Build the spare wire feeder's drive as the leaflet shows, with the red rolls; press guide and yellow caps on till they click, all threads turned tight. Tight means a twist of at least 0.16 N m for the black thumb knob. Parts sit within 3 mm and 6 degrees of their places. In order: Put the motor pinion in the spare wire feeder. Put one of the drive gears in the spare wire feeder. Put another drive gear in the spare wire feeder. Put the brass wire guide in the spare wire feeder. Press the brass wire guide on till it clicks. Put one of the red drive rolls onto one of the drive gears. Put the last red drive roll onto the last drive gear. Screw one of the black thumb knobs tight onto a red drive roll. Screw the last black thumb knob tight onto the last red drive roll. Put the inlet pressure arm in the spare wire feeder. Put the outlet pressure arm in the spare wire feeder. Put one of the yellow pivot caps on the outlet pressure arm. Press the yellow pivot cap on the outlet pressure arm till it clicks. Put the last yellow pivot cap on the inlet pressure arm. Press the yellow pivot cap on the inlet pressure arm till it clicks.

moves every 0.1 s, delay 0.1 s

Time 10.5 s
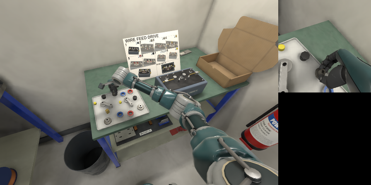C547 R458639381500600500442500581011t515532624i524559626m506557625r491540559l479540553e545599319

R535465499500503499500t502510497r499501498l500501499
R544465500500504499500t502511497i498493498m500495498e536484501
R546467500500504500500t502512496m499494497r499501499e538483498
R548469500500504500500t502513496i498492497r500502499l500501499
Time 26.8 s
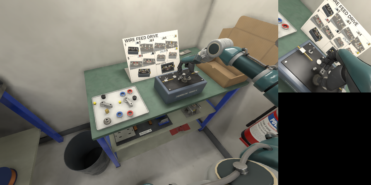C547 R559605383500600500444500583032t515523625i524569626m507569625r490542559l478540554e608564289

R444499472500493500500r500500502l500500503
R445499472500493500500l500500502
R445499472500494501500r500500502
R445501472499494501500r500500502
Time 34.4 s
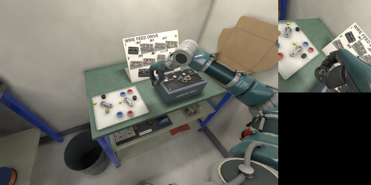C547 R522601366500600500435500576011t515532624i523558625m506559625r490543556l478542551e600573299

R551499525500507500500
R551499525501508499500
R550499524501507499500
R546501522500507500500
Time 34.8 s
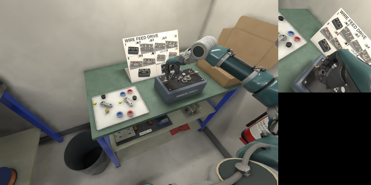C547 R543601376500600500443500582011t515532624i523558625m506559625r490543556l478542551e606567292

R536505517500505500500
R523509511
R511507504501501499500
hold
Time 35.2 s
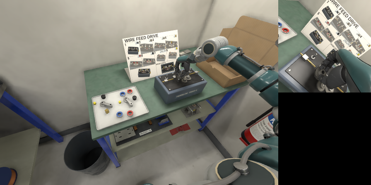C547 R556604383500600500448500585011t515532624i523558625m506559625r490543556l478542551e607565290

hold
hold
R499499499
R499500499
R499502499
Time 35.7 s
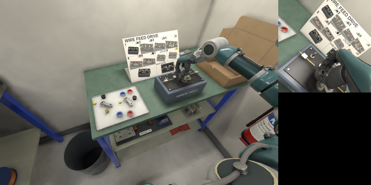C547 R557604383500600500448500586011t515532624i523558625m506559625r490543556l478542551e607565290

R499504499
R499505499
R499505498
R500505498
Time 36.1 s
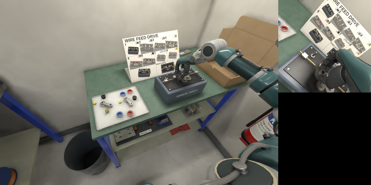C547 R557606383500600500448500585011t515532624i523558625m506559625r490543556l478542551e607566290

R500504498t500511497i499493498
R499504499
R499504499
R499505499
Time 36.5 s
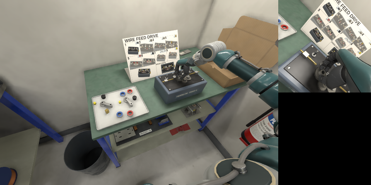C547 R557608383500600500448500585011t513532624i524557625m506559625r490543556l478542551e607566290

R500505498
R499504498
R499504499
R499504499t503512497
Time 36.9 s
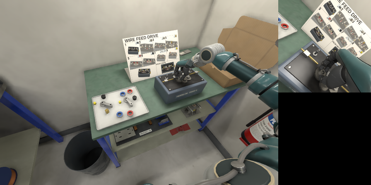C547 R557610383500600500448500586011t513532624i524557625m506558625r490543556l478542551e607566290

R500505499
R500504499
R499504499
R499504499
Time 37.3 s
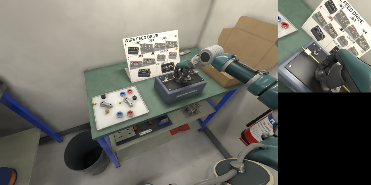C547 R557613383500600500448500585011t514532624i524557625m506558624r490543556l478542551e607567290

R499504499
R499499499
hold
hold
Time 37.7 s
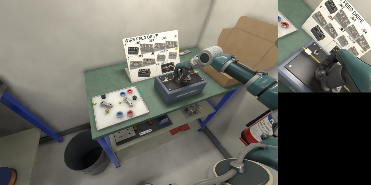C547 R557613384500600500448500586011t514532624i524557625m506558624r490543556l478542551e607567290

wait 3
Rm500496498
Rt501506498i499497499m500498499
R500499498500499500500t500499500i500501500m500501500
hold
R499497498500501500500t500499500i500502500m500501500
R497489498t500498500i500502500m500502500
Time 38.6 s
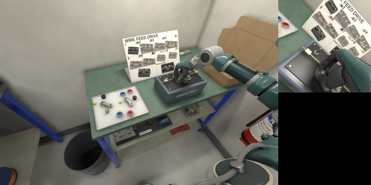C547 R557613383500600500447500585014t514530625i524559626m506559625r490543556l478542551e607567290

R493480497t500497500i500503500m500503500
R479474493500498500500t501492500i500510500m500510500r500499502l500499501
R464475487500497500500i500511500m500510501r500498506l501498505
R451481483500496500500t501496500i500508500r500498504l500498504
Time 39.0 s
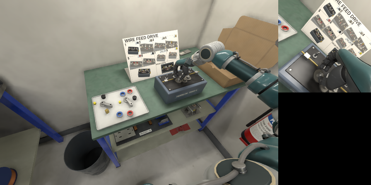C547 R554607382500600500448500585022t514526625i524563626m506563625r490543556l478542551e606567291

R447488480500496500500r500497504l501498506
R445495479499496500500m501501500r500499505
R445497479500496500500l501500504
R444499479500496500500r500501503l500500502
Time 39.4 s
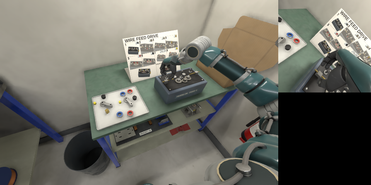C547 R534601375500600500443500582034t515522625i524571626m506571625r490540562l479539558e602571296

R444501479500496500500r500500502
R445503479500497500500r500500501
R446507480500496500500
R447511480500496500500e471516519
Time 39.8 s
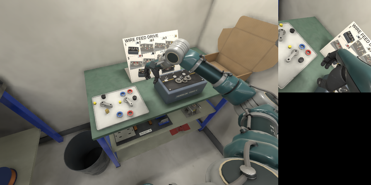C547 R511602368500600500439500579034t515522625i524571626m507571625r490540566l478539560e592579305

R447515480500496500500
R448519480500496501500
R448521480500496501500
R450523480500496500500
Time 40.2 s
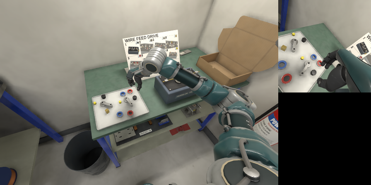C547 R490608360500600500435500576034t515522625i524571626m507571625r490540566l478539560e579586313

R450523481500496500500
R450524481500496500500
R450524481500497500500
R452526481501497500500
